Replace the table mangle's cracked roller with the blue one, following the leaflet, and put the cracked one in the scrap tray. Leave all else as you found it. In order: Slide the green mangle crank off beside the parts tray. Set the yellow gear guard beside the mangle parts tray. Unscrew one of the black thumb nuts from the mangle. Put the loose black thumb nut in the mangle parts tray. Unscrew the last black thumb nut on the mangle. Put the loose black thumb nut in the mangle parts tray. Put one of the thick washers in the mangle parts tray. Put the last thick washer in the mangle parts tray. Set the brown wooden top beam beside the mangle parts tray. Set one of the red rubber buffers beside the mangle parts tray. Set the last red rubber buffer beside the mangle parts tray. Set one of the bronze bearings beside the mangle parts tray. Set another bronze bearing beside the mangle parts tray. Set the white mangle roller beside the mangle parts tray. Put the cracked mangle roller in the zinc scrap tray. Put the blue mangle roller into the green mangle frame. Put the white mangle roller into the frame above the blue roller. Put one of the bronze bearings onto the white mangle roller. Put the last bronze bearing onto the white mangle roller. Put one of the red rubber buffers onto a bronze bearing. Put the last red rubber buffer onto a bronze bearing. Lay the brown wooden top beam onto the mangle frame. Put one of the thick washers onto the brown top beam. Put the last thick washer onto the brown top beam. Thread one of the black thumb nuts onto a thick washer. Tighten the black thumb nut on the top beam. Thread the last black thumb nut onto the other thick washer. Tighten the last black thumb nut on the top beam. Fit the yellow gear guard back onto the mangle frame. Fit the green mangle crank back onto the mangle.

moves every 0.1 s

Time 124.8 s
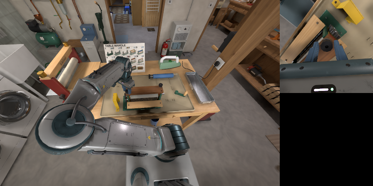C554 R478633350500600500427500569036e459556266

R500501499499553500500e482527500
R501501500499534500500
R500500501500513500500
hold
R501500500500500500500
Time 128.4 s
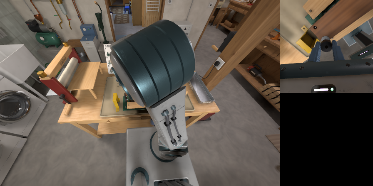C554 R478629349500600500587500451026e504523280

hold
hold
R494499506500503500500
R487499512500507500500
R476505522500512500500
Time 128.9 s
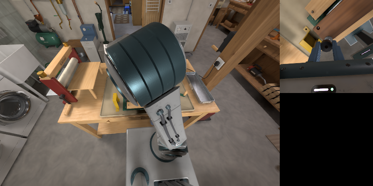C554 R476628352500600500585500447026e501524281

R468513528500516500500e453525516
R465523531500519500500
R465531530500521500500
R469537528501521501500
R471540527501521501500e462538524
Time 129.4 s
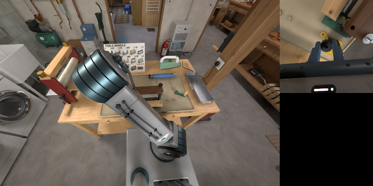C554 R459641366501600499562499422026e477540291

R472541526501521501500e465541523
R472542525500521500500e469543523
R473542524500521501500e474544523
R473542524501521501500
R475543523501520501500
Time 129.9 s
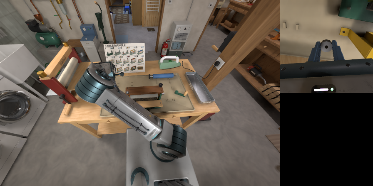C554 R445663379500600499529499404026e461563303

R477542520501519500500
R485538514500514500500
R492531507500509501500e492526509
R498522503501504501500
R500514500
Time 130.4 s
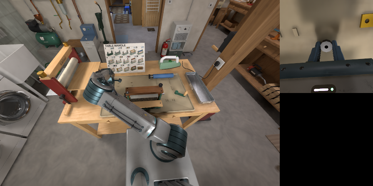C554 R438681386500600500507500400026e456579311

R500507500
hold
hold
hold
R500503500500500500514
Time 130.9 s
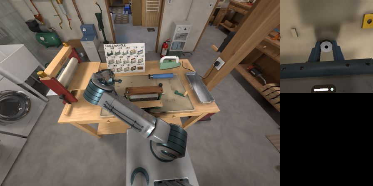C554 R438683386500600500507500400029e456580311

R500503500500500500513
hold
hold
R501493500
R501480500
R504469499500510500500
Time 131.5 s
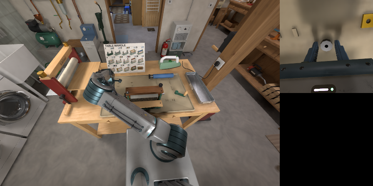C554 R438680386500600500507500400039e456578310

R509465497500528500500e501483487
R515466497500542500500e500485484
R521468496499547500500e500486484
R527471495499548500500e501486486
R529474494499548500500e501486486
